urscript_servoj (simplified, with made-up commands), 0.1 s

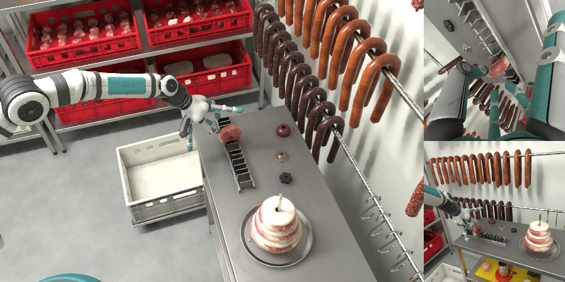R joints 1 61 60 -32 31 -44, 884 -82 138, 50 -28 -82, 42 91 -6, 44, tips 0 -30 147, 113 -37 129, 18 24 147, -18 24 146, -110 -36 132. Torso joints 798. Base. Camera 350 -848 1163, 36 53 -77, 78 -62 -6
servoj([0.0181, 1.0712, 1.0386, -0.5538, 0.5456, -0.7649])
rq_move(184)
set_thumb([0.000, -0.030, 0.147])
set_index([0.113, -0.037, 0.129])
set_middle([0.018, 0.024, 0.147])
set_ring([-0.018, 0.024, 0.146])
set_little([-0.110, -0.036, 0.132])
set_torso([0.798])
set_base([0.000, 0.000, 0.0000])

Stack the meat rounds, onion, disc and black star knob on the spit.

servoj([0.0243, 1.0934, 1.0181, -0.4977, 0.5122, -0.7887])
set_thumb([0.000, -0.031, 0.146])
set_index([0.114, -0.037, 0.128])
set_ring([-0.018, 0.025, 0.146])
set_little([-0.113, -0.037, 0.128])
set_base([0.000, 0.000, -0.0003])
